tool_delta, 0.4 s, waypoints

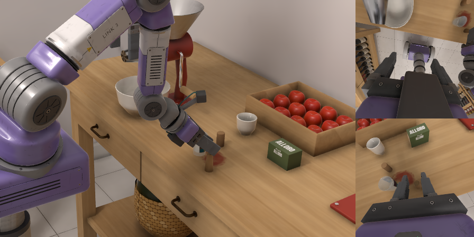R 106 746 1324, 69 67 28, 38 0 -93, 34. L -127 557 1504, 0 100 0, 55 0 -84, 94. Camera 819, 1 45 89, 100 -3 0

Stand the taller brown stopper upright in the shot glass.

R493502507 L500500500
